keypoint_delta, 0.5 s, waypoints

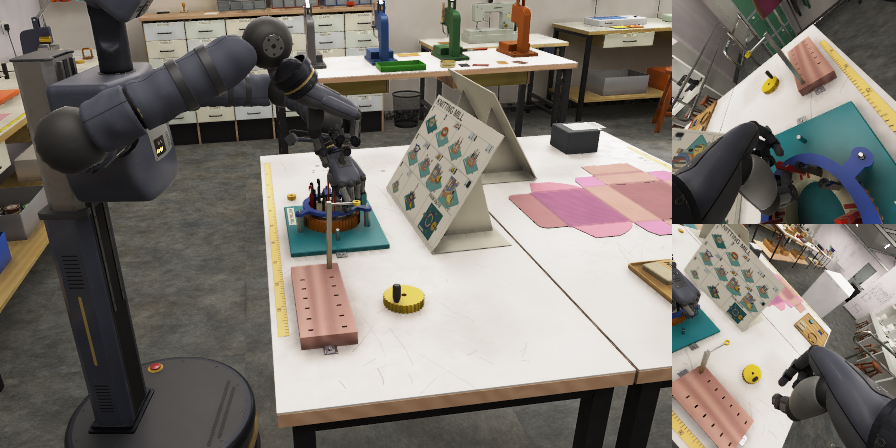R -13 310 949, 0 100 0, 92 0 39, 4, tips 15 33 125, 16 61 125, 6 43 74, -10 40 66, -21 39 59. L -3 564 1319, 2 100 3, -39 -2 92, 12, tips 18 -28 106, 17 -66 107, 7 -44 74, -10 -40 65, -22 -39 58. Base. Camera 629, -1 41 91, 100 3 0

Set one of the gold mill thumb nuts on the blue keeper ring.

R500500500495500498503500502t500499500i499500500m500500500r500501499l500500499 L499436500503501496499501504t499500500i500500500m500500500r500500501l500500501 B500500500
